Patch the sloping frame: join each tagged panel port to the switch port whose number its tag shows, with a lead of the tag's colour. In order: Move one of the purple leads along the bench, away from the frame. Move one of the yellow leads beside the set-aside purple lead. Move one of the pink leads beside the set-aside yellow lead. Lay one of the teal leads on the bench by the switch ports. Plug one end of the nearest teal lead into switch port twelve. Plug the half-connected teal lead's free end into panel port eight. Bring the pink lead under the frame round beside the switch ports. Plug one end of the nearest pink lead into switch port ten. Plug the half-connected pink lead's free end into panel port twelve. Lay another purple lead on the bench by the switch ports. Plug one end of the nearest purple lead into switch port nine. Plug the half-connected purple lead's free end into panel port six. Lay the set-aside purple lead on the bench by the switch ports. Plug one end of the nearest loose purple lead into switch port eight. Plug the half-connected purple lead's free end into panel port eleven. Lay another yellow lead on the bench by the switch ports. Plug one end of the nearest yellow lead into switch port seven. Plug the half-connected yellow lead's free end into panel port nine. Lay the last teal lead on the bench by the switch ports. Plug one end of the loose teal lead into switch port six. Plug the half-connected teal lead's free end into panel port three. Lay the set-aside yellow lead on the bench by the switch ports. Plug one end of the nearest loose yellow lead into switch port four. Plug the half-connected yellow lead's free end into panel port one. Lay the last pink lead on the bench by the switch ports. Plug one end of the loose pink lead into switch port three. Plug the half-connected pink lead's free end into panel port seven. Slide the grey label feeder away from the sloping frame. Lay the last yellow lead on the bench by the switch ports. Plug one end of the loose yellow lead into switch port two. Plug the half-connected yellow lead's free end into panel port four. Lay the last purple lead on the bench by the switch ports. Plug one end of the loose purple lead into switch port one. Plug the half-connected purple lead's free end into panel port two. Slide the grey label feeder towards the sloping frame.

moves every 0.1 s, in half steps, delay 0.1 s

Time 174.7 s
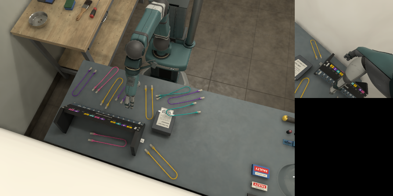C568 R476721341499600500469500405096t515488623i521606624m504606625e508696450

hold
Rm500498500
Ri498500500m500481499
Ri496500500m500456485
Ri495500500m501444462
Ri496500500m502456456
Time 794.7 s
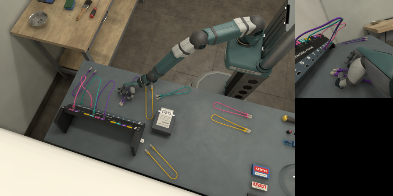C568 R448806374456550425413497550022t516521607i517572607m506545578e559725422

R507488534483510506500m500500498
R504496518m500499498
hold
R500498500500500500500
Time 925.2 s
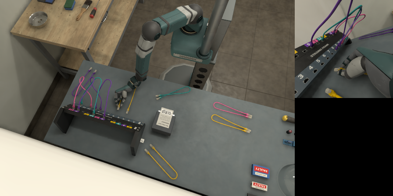C568 R440806362483536408402501518002t515535625i516558626m507545563e497705422

R443494529504510498500
R442494532504510498500
R442494532504510498500
R442494532502510499500
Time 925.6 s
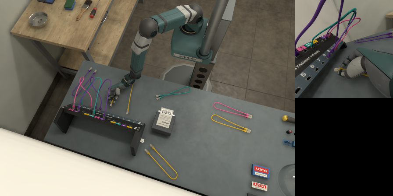C568 R427805368477538411403501526002t515535625i516558626m507545563e493705427

R446496530502508499500
R451496527504508498500
R460496523502506499500
R471496518502504499500
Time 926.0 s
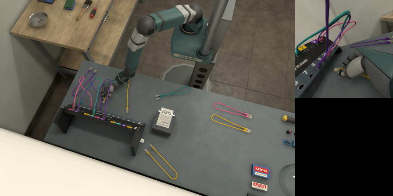C568 R416804374472540413405502531002t515535625i516558626m507545563e490706431

R485498509
hold
R499500503500500500500
hold
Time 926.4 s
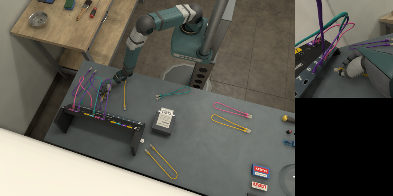C568 R413804375471541414406502533002t515535625i516558626m507545563e489706433

hold
hold
B496500500
B486500500
B471500500
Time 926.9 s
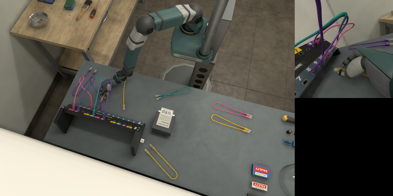C568 R413804375471541414406502533002t515535625i516558626m507545563e489706432

B457500501
B446500501
B440500501
B438500501
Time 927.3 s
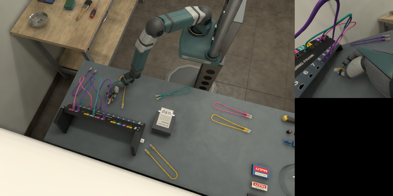C568 R429804370471541413406502533002t515535625i516558626m507545563e505706428

B441500501
B449500501
B460500501
B475500500
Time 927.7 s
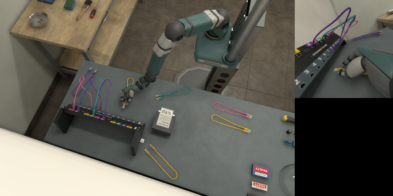C568 R452804362471541413405502533001t515535625i516558626m507545563e528706420

hold
hold
hold
hold
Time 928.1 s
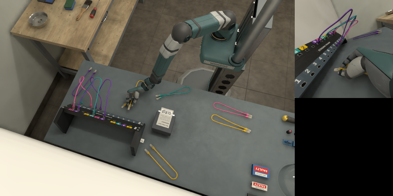C568 R458804361471541413405502533001t515535625i516558626m507545563e534706418

hold
hold
R498500501
R487494501504500498500
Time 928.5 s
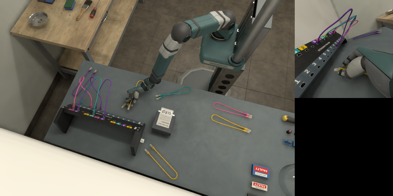C568 R458804361471541413405502533001t515535625i516558626m507545563e534706418

R474488501508500498500
R457480503510502498500
R444478504514502496500
R437474503515500495500
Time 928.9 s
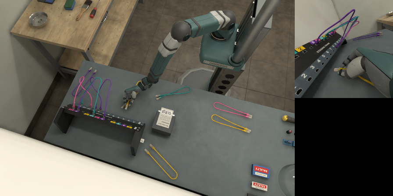C568 R453802361471545415406501533001t515535625i516558626m507545563e534704420

R434472505517500494500i502490497
R432470506517500494500t502512497i502488496
R435472507515500495500t502513496i502487495
R435474504514500493500t502512497i502488496
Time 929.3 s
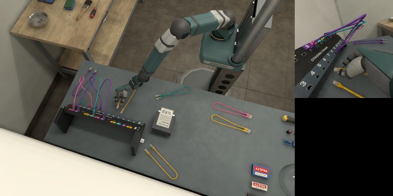C568 R440797361473555421406501533001t515535625i516558626m507545563e532703422

R436476501514500493500t501509497i502491497
R450482488511498495500t501510497i502490497
R467490476506496499500t501512496i501489496
R482496471t501510497i501490497
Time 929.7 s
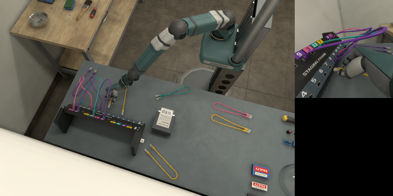C568 R429793361476563426406502533001t515535625i516558626m507545563e530707424

R488498475500498500500t501509497i501491497
R495500485
hold
Rt501509498
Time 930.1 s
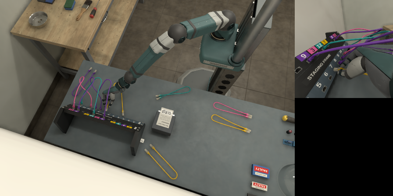C568 R425792355478565427405502531001t515535624i516558626m507545563e530712422

hold
hold
hold
R498498501502500499500
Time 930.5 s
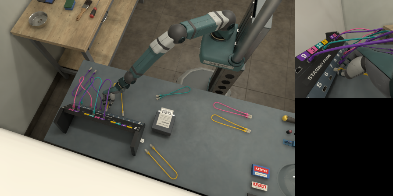C568 R425792355478564427405502531002t515535625i516558626m507545563e530712422

R494498501509496496500
R489498501515494491500
R488502499514496491500
R492506497508498494500
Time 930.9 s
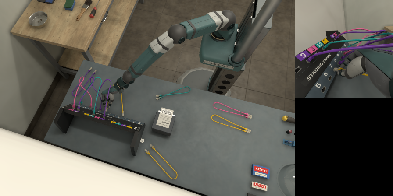C568 R424792355480568429404503529002t515535625i516558626m507545563e529713422

hold
R498500501
hold
hold
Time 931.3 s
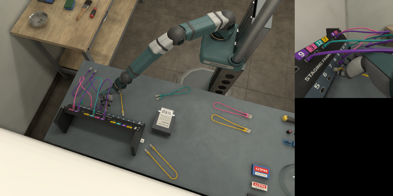C568 R423793355484572432404505528002t515535625i516558626m507545563e529715422

hold
hold
R500504500499500498500
R500506500
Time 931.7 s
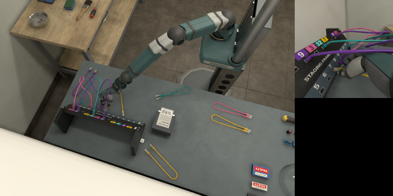C568 R423793355484572432404505528002t515535625i516558626m507545563e529715422

R498506501499502498500
R498502501
hold
hold
